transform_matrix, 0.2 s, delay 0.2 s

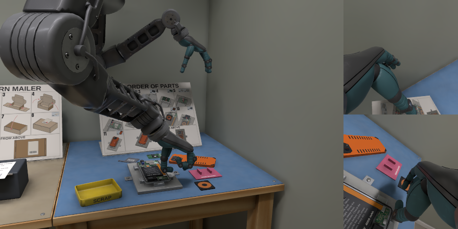R 223 -97 40, 3 0 -100, 100 -3 2, 16, tips 17 24 107, 17 68 107, 6 43 75, -10 40 66. L 402 220 328, 0 0 -100, -100 0 0, 96, tips 15 12 123, 21 -106 124, 4 -106 125, -13 -107 122. Base. Camera -23 -805 368, 30 93 -20, 95 -30 1
right matrix: 0.026 0.999 0.025 0.223 1.000 -0.026 0.002 -0.097 0.003 0.025 -1.000 0.040; gripper: 0.016; thumb: 0.017 0.024 0.107; index: 0.017 0.068 0.107; middle: 0.006 0.043 0.075; ring: -0.010 0.040 0.066
left matrix: 0.000 -1.000 -0.001 0.402 -1.000 0.000 0.000 0.220 0.000 0.001 -1.000 0.328; gripper: 0.096; thumb: 0.015 0.012 0.123; index: 0.021 -0.106 0.124; middle: 0.004 -0.106 0.125; ring: -0.013 -0.107 0.122
base: 0.000 0.000 0.000

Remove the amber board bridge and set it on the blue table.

right matrix: 0.040 0.999 0.031 0.190 0.999 -0.040 0.000 -0.079 0.001 0.031 -1.000 0.028; gripper: 0.009; thumb: 0.017 0.029 0.107; index: 0.017 0.063 0.108; middle: 0.006 0.043 0.074
left matrix: 0.000 -1.000 0.000 0.402 -1.000 0.000 0.000 0.220 0.000 0.000 -1.000 0.328
